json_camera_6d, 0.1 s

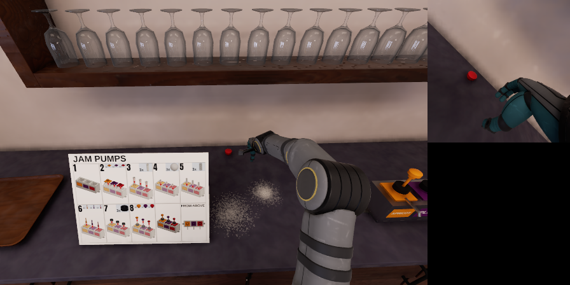R 160 49 844, 0 68 74, 1 -74 68, 48, tips 13 9 105, 18 69 105, 4 70 105. Base. Camera 662, 0 -78 -63
{"arm": {"position": [0.160, 0.049, 0.844], "rotation": [-1.000, -0.008, 0.005, 0.009, -0.737, 0.676], "gripper": 0.048, "thumb": [0.013, 0.009, 0.105], "index": [0.018, 0.069, 0.105], "middle": [0.004, 0.070, 0.105]}, "base": [0.000, 0.000, 0.000]}

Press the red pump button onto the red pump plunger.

{"arm": {"position": [0.118, 0.029, 0.892], "rotation": [-1.000, -0.005, 0.007, 0.009, -0.741, 0.672], "gripper": 0.048, "thumb": [0.013, 0.009, 0.105], "index": [0.018, 0.069, 0.105], "middle": [0.004, 0.070, 0.105]}, "base": [0.000, 0.000, 0.000]}
